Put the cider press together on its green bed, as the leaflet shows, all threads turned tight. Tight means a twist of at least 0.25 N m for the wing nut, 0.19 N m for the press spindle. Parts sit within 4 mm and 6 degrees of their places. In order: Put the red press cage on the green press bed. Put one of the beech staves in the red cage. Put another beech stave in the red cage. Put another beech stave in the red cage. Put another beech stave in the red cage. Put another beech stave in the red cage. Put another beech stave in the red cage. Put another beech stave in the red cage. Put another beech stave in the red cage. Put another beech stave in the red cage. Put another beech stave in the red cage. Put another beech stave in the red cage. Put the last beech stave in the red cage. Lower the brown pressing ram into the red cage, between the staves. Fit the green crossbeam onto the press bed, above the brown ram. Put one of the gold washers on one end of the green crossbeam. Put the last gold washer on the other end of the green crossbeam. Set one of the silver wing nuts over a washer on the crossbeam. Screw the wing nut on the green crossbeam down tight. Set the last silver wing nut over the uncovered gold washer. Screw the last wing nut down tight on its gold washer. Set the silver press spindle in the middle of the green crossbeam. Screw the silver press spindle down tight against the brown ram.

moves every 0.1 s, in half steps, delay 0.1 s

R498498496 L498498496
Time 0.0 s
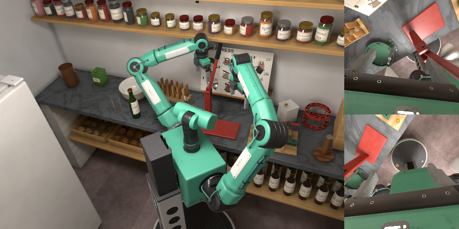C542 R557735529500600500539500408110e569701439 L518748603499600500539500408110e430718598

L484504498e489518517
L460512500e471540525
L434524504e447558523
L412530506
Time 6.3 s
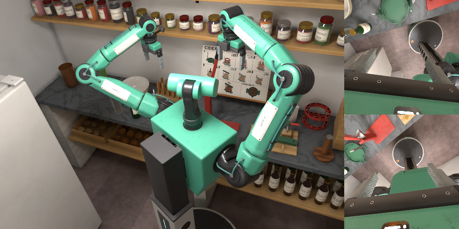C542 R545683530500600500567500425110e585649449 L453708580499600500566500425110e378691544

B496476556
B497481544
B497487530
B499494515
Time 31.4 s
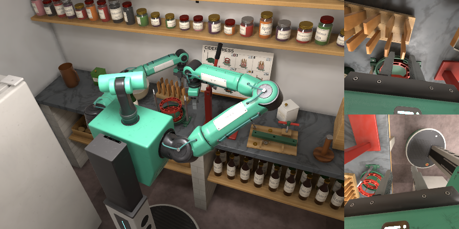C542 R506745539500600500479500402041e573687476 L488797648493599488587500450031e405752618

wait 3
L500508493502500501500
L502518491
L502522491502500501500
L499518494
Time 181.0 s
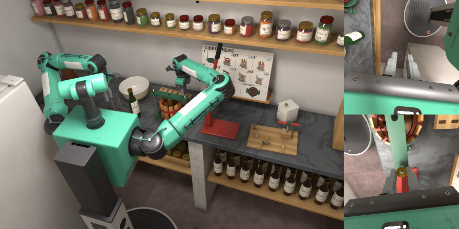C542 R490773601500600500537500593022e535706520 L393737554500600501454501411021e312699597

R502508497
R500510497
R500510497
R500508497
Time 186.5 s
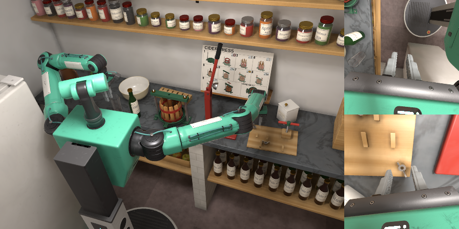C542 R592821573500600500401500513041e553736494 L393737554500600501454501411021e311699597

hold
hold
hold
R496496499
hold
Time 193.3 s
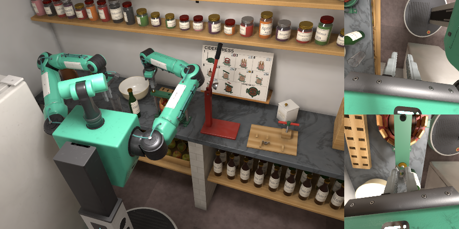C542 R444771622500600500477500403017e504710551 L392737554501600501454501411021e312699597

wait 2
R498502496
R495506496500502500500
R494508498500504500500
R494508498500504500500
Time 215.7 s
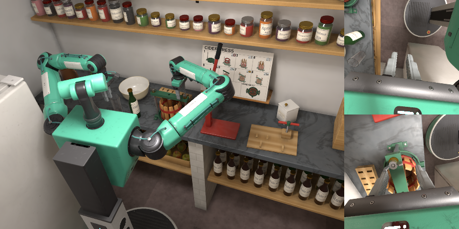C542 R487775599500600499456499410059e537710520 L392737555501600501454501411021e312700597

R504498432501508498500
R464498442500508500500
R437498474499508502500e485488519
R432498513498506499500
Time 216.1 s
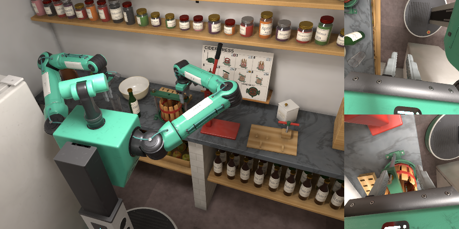C542 R490775588500600501450501413060e542710511 L393737554500600501454501411021e312699597

R448498548498504499500
R481500561
R527500553
R558500527
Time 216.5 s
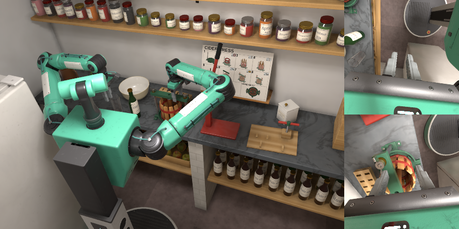C542 R481775595500600499447499415059e535708521 L392737554501600501454501411021e312699597

R569498490
R551498456
R517498432e529496449
R475498438
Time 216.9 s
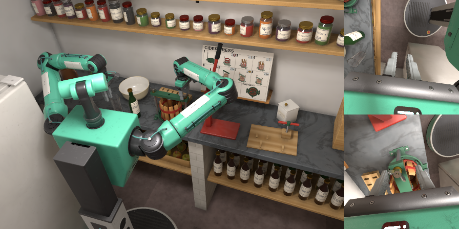C542 R492775595500600500447499415060e540711516 L393737554501600501454501411021e312699597

R443498466
R432498503
R443498542
R474500561
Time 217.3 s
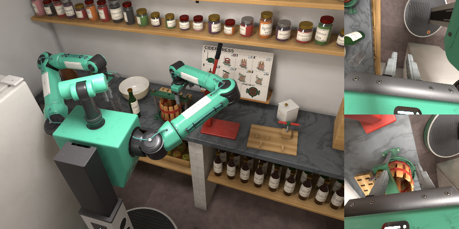C542 R484775588500600500447500415060e539709515 L393736554500600501454501411021e312699597

R518500559
R553500533
R568498497e522506471
R556500460e532500452
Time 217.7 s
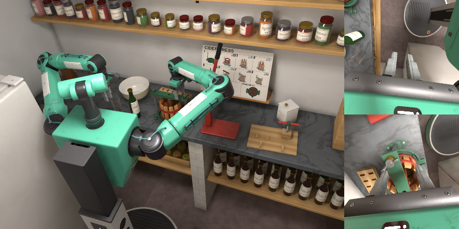C542 R485775599500600499447499415059e536710522 L392737555501600501454501411021e312699597

R526498434
R484498435
R448498460
R432498496
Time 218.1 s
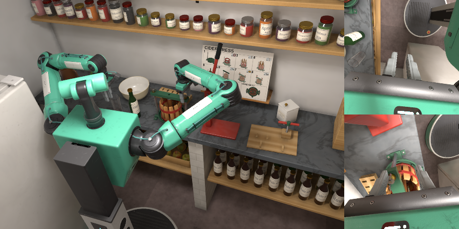C542 R491775589500600500447500415060e542710512 L393737554500600501454501411021e312699597

R438498535
R466500557
R511500561e475500536
R547500541e498508506
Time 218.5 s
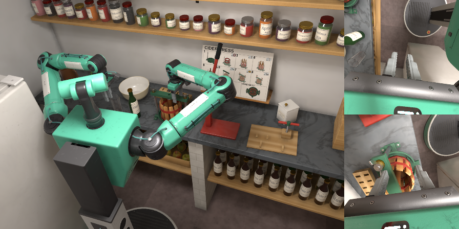C542 R480775594500600499447500415059e536709521 L393737554500600501454501411021e312699597

R565498504e519508475
R556498480
R532498482
R509498492
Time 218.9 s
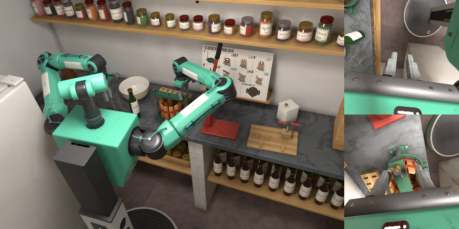C542 R491776597499600500447499415060e538710518 L392737554501600501454501411021e312699597

hold
hold
R498498496
R500496490
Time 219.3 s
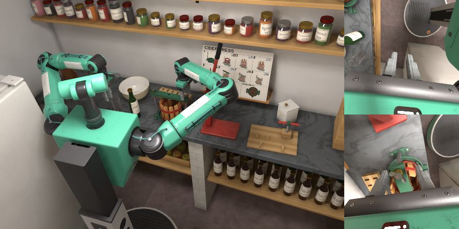C542 R492776597500600500447500415060e539710517 L392737554501600501454501411021e312699597

R501496486
R501496486
R499498484
R499498482
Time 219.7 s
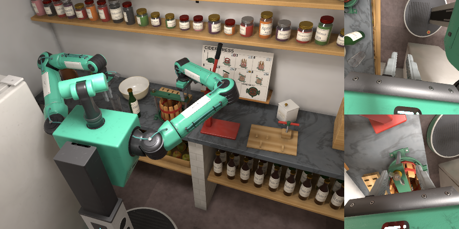C542 R492775595500600500448500415060e540710515 L393737554500600501454501411021e312699597

R497498480
R495498481
R493498480
R491496478
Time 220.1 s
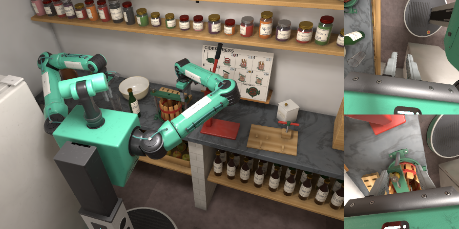C542 R493775593500600501447501415061e541710514 L393737555500600501454501411021e312699597

R490496477
R488496476
R486496472
R496496495500500500500
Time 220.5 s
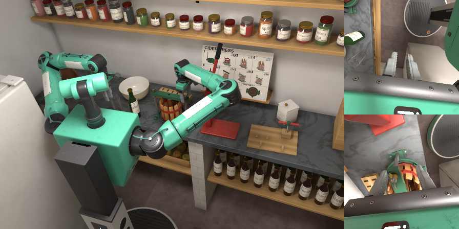C542 R492776592500600501447501415062e541710512 L393737555500600501454501411021e312699597

R497496498497500500507
R496496495497500500500
hold
hold
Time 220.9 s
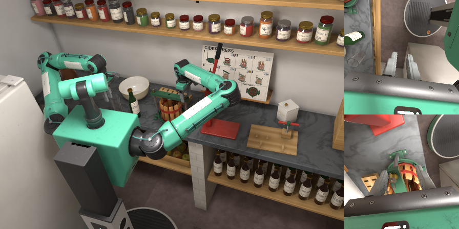C542 R492775592501600501447502415061e541710513 L393736554501600501454501411021e312699597

hold
R499486504
R503472510497500500500
R508460496
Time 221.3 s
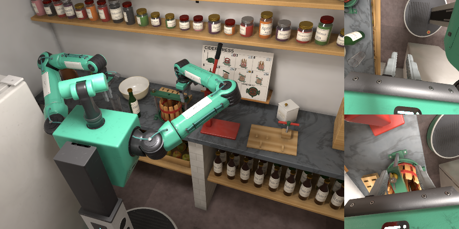C542 R492775592501600501447501415060e541710513 L393737554500600501454501411021e312699597

R512462471497502498487
R525472438495504494500
R538486411493504492500
R554502397496502492500e537508415
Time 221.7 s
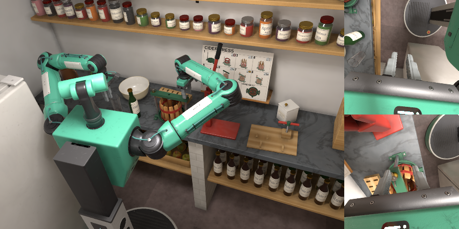C542 R495768587503600498446500416047e543708508 L392737554501600501454501411021e312699597

R569514394496500492500e539518404
R581522401496500492500e537530400
R591524411495500494500e532538399
R600526423495498494500e526542404
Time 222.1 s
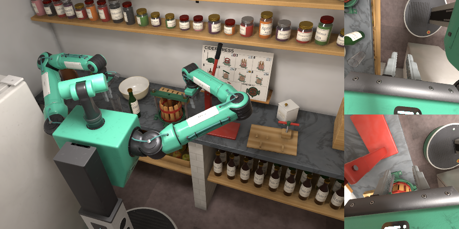C542 R509770566508600496446501416047e551711488 L393737554501600501454501411021e312700597

R605528432495498494500e519544409
R611528441498500493500e512546419
R613528451498500493500e506538429
R618528462496500495500
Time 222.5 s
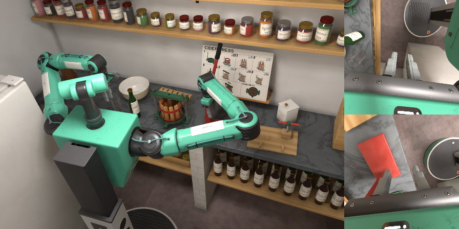C542 R531776552512599493446501416047e555721467 L393737554500600501454501411021e312700597

R620526471496500495500
R623528478
R624526487499500494500
R624526492499500494500
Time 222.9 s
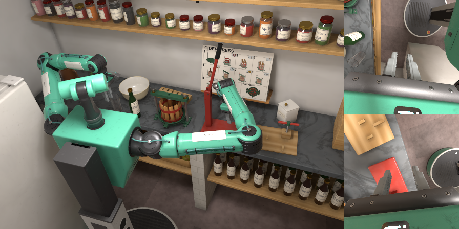C542 R556782545514599491446500416047e555727457 L393737554500600501454501411021e312700597

R624524499498500496500
R623526504498500496500e501488531
R623524511
R625520515501502496500
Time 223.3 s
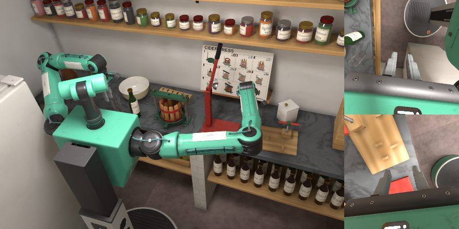C542 R582789544515598490446500416047e555728458 L393737554500600501454501411021e311700597

R624522519498502496500
R623522524
R619522526
R607518524
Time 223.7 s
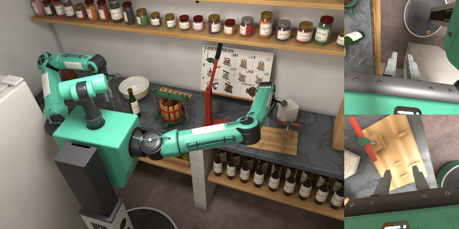C542 R608794547516598488445499417047e555726472 L393737554500600501454501411021e311700597

R597514524500500497500
R577510521
R555508520
R531504512
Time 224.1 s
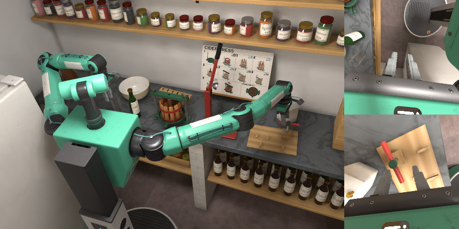C542 R629797552516598488445499417047e552731495 L393737554500600501454501411021e311700597

R511500506
hold
hold
hold
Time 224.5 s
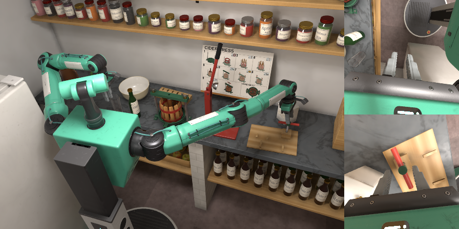C542 R634798553517598488445500417047e549736504 L393737554500600501454501411021e311700597

hold
hold
R491496498
hold
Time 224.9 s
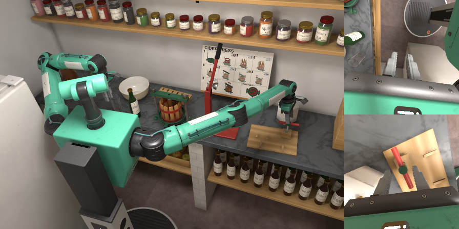C542 R634798553517598488445500417047e549736504 L393737554500600501454501411021e311700597

hold
hold
hold
R491510498501502498500
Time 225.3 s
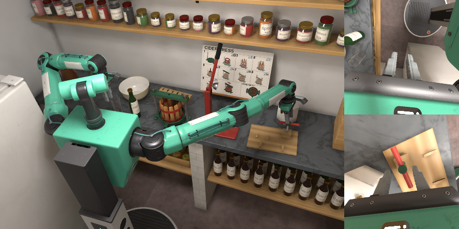C542 R633798553517598488445500417047e549735503 L393737554500600501454501411021e311700597

R488522499
R491526496
R496524495
R501520496
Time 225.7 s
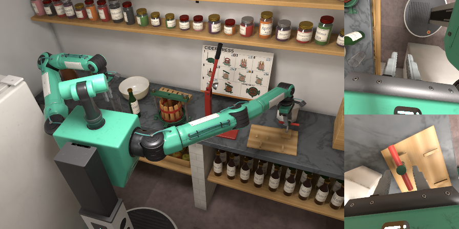C542 R632803553518598489444500417047e550736502 L393737554500600501454501411021e311700597

R500516497
R497508498
hold
hold
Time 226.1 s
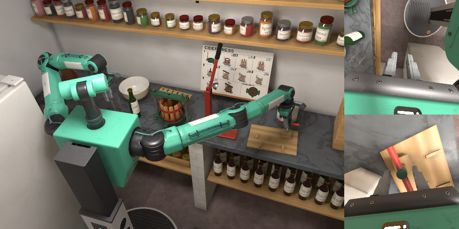C542 R633807553518598489444501417047e549739503 L393737554500600501454501411021e311700597

R495496496500500500460
R495496496500500500460
R494498498500500500461
hold
